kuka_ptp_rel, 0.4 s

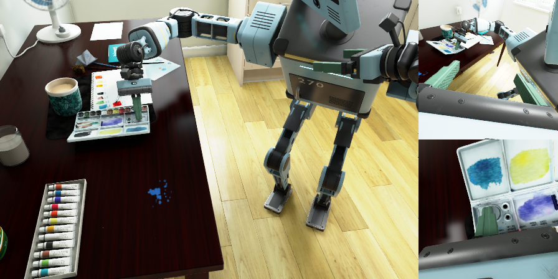R joints 8 91 32 93 -65 60 -42, 541 -513 772, 47 39 -79, 63 -78 -1, 0. L joints 125 31 -43 92 -44 80 -38, 469 49 1081, -33 -88 -33, -93 37 -6, 110. Torso joints 198. Camera 1241 142 1452, -67 -37 -65, -48 88 0

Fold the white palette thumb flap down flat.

R: PTP_REL {A1 -0.19, A2 0.34, A3 -0.34, A4 -0.36, A5 0.68, A6 -0.48, A7 -0.65}
R: GRIP(15.0)
L: PTP_REL {A1 0.00, A2 -0.06, A3 -0.03, A4 -0.13, A5 -0.02, A6 0.05, A7 -0.06}
